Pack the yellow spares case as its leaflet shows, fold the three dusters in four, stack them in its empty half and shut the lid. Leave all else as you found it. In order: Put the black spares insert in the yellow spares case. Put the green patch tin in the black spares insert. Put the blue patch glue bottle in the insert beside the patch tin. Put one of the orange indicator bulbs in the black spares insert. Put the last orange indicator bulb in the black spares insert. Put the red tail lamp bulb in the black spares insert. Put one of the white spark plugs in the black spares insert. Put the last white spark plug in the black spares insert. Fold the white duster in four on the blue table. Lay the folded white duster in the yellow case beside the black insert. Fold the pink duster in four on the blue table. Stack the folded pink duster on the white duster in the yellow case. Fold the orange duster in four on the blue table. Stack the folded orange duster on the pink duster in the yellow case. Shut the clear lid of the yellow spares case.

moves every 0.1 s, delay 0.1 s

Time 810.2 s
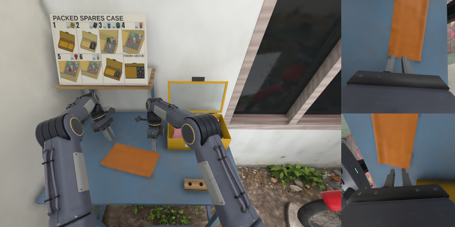C542 R477654358495591459512541590019e520575319 L417654374532590469477476406019e417577319 E500541

hold
hold
R501499499501497501500 L503498495501497501500
R501499499502493502503 L505497490501493503503
R502498498503490503500 L508496485501489504500
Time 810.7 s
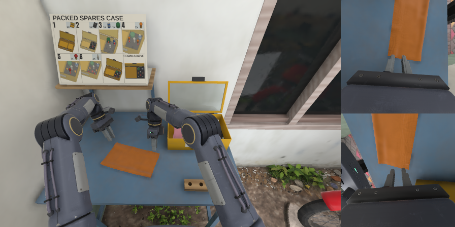C542 R477654358495592460509540591019e520574318 L418654373532590471481476405019e417573317 E500541

R502498498504487503505 L510496482501486504505
R501497498504485504500 L511496480501485505500
R501497498504485504500 L511496480501485505507
R502498499504486504500 L510495480501485505500
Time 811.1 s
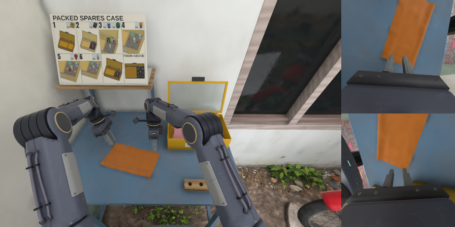C542 R477653358498593464488535593024e521571317 L422653365531593479503477403026e418560308 E500541

R502498499504486504504 L510495480501485505500
R502498499504486504500 L510496480501484505500
R501497499505486504500 L511496480501485504504e510480481
R501497499504486503500 L511495480501485504500
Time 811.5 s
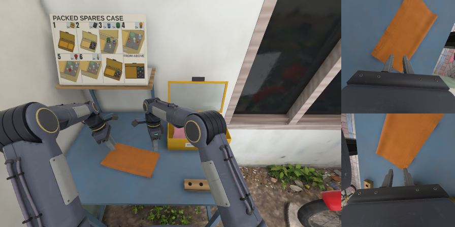C542 R477653358500595470466528590028e522568316 L426651357528595488528480406030e421550299 E500541

R502497499504486503504 L510495480501485505500
R501498499504486504500 L509496480501485505500
R501498499504486504500 L510496480501485505504
R501498499504486504500 L510496479501485505500
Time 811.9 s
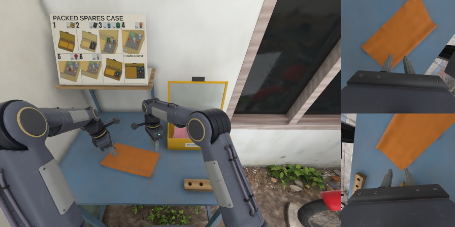C542 R477652358500597476446520581032e524566314 L430650348523597496550484415034e424542289 E500541

R501497499504486504500 L511496480501486505500
R501499499504487504500 L516499483501486505500
R502502499504488503503 L521502486501487504500
R502503498504488503500 L523503488501488504500
